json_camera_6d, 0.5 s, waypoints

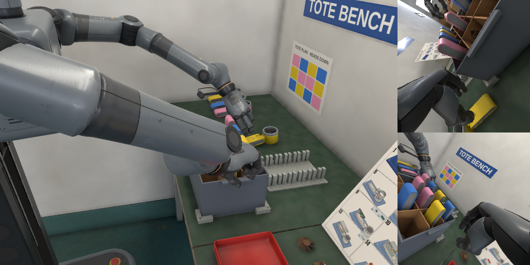R 103 103 697, 28 70 66, 73 -60 33, 18, tips 17 29 123, 25 64 124, 6 64 124, -13 41 66. L 163 -19 1093, 41 70 59, -33 -49 81, 45, tips 17 -16 124, 26 -77 125, 6 -77 124, -13 -40 66. Base. Camera 1403, -1 -87 -50
{"right": {"position": [0.103, 0.103, 0.697], "rotation": [-0.620, -0.392, 0.680, 0.734, -0.596, 0.326], "gripper": 0.018, "thumb": [0.017, 0.029, 0.123], "index": [0.025, 0.064, 0.124], "middle": [0.006, 0.064, 0.124], "ring": [-0.013, 0.041, 0.066]}, "left": {"position": [0.163, -0.019, 1.093], "rotation": [-0.848, 0.529, -0.028, -0.330, -0.486, 0.810], "gripper": 0.045, "thumb": [0.017, -0.016, 0.124], "index": [0.026, -0.077, 0.125], "middle": [0.006, -0.077, 0.124], "ring": [-0.013, -0.040, 0.066]}, "base": [0.000, 0.000, 0.000]}

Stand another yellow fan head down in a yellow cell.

{"right": {"position": [0.103, 0.103, 0.697], "rotation": [-0.620, -0.392, 0.680, 0.734, -0.596, 0.326], "gripper": 0.018, "thumb": [0.017, 0.029, 0.123], "index": [0.025, 0.064, 0.124], "middle": [0.006, 0.064, 0.124], "ring": [-0.013, 0.041, 0.066]}, "left": {"position": [0.160, 0.033, 1.131], "rotation": [-0.849, 0.526, -0.040, -0.339, -0.486, 0.806], "gripper": 0.045, "thumb": [0.017, -0.016, 0.124], "index": [0.026, -0.078, 0.125], "middle": [0.006, -0.077, 0.124], "ring": [-0.013, -0.040, 0.066]}, "base": [0.000, 0.000, 0.000]}
